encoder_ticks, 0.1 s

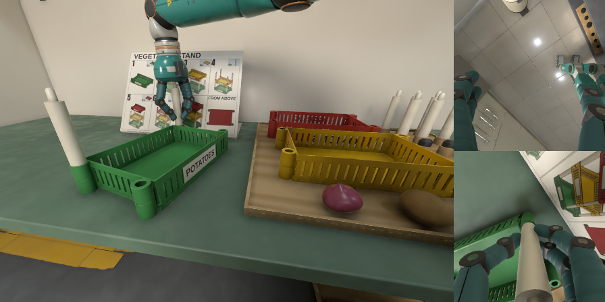R joints 95 46 -75 46 -89 90 -74, 633 -288 946, -1 -4 -100, 7 -100 4, 10, tips 0 -17 144, 12 14 146, -12 8 146. L joints 99 134 -74 115 -66 101 -84, 234 522 1117, 0 0 -100, 0 -100 0, 126, tips 0 75 145, 12 -74 147, -12 -74 147. Torso joints 467. Base. Head -42 24. Camera 176 -62 1050, 68 -61 -41, -67 -74 0
3129,2571,1199,2569,1037,3075,1205,10,0,-17,144,12,14,146,-12,8,146,3175,3574,1211,3358,1300,3195,1093,126,0,75,145,12,-74,147,-12,-74,147,467,0,0,2048,1570,2321

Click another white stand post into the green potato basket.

3127,2568,1199,2564,1037,3075,1203,12,0,-18,144,12,15,146,-12,9,146,3175,3573,1210,3358,1300,3194,1093,126,0,75,145,12,-74,147,-12,-74,147,467,0,0,2048,1570,2321
